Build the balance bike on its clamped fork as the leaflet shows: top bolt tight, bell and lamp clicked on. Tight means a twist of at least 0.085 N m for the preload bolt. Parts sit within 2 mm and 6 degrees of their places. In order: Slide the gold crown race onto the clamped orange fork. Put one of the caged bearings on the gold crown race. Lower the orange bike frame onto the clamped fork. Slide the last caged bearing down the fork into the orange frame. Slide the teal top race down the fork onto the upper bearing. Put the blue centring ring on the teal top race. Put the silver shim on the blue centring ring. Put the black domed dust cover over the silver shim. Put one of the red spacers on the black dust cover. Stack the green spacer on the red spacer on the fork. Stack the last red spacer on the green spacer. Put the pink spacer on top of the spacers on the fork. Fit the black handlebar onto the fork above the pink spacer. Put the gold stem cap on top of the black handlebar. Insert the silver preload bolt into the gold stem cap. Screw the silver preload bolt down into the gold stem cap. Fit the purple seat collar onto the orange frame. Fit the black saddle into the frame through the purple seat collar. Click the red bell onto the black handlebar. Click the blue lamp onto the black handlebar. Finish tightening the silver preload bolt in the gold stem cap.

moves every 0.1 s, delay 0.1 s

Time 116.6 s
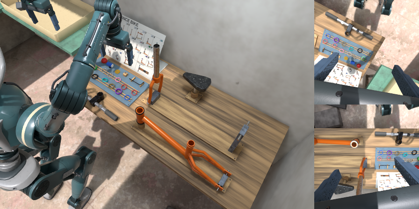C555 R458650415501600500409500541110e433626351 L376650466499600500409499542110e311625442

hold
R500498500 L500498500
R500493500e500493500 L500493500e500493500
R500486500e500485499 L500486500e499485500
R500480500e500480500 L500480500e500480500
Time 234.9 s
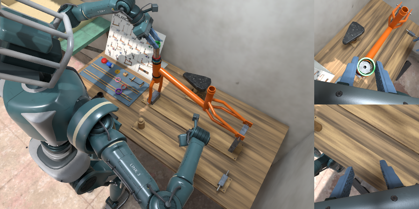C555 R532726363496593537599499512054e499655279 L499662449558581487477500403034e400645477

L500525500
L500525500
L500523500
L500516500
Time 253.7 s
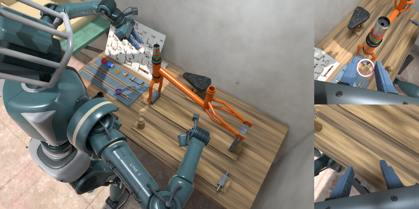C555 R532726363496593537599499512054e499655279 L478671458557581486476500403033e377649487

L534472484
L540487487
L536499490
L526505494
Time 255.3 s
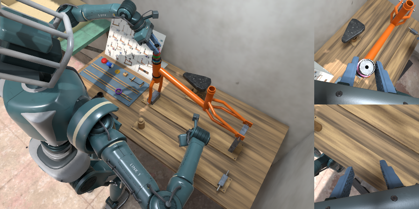C555 R532726363496593537599499512054e499655279 L499670449557581487477500403033e398645478

L500506500e498501501
Le501502500
hold
hold
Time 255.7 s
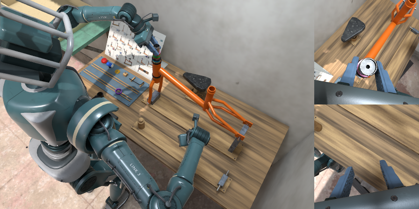C555 R532726363496593537599499512054e499655279 L499672449557581487477500403033e398647479

L500500500500500500512
hold
hold
hold
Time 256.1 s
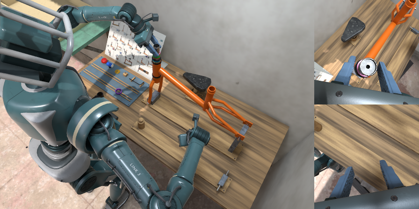C555 R532726363496593537599499512054e499655279 L499672449557581487477500403045e398647479

L497499501
L484497503
L470497506500499500510
L462502508500497501500
L460511509499495502500
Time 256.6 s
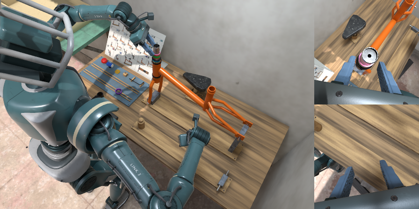C555 R532726363496593537599500512054e500655279 L492672451557581487478500403048e392647482

L463525508499490504500
L466538507499485506500
L467545506498483506500
L467545507498483506500
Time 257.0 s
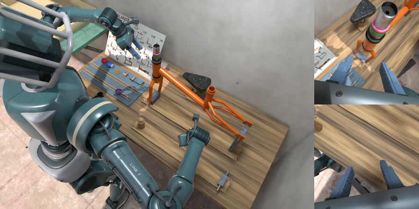C555 R532726363496593537599499512054e499655279 L476682455554584495493498400055e378651487

L466545507498483507500e480511502
L466544506499483507500
L466543506499484506500
L466545506499484506500
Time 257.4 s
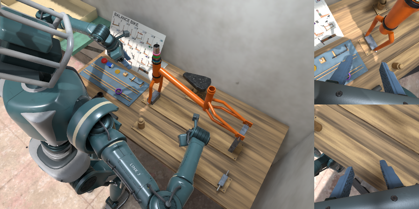C555 R532726363496593537599499512054e499655279 L461701458546588506519497402055e368657488

L466544506499483506500
L466543506498483507500
L468540505498483507500
L469537503499483506500e490513497
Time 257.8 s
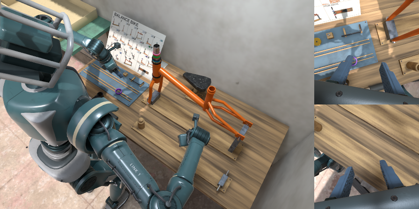C555 R532726363496593537599499512054e499655279 L446721461535593514544497410055e360665488

L468536500499485505500
L467536498498487505500
L464536495498488504500
L462536492498488503500
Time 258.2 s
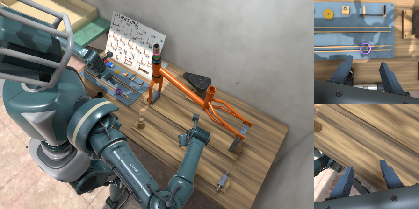C555 R532726363496593537599499512054e499655279 L432738462523595519563500423055e353672486

L460535489497488503500
L462532487496488503500
L471527486498492502500e487509494
L481521487499497501500e494507496
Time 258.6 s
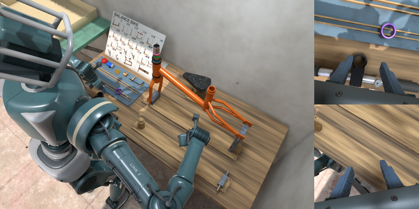C555 R532726363496593537599499512054e499655279 L415753458515597518577500436055e343679482

L491511493e497505497
hold
hold
hold
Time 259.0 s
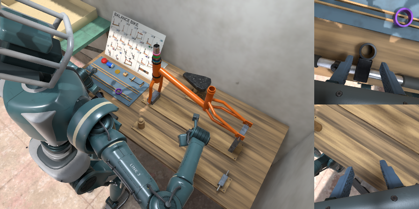C555 R532726363496593537599499512054e499655279 L410759454514597517579500438055e341681481

hold
L498510498500502500500
L496519497500504500500
L497521498
L499517500
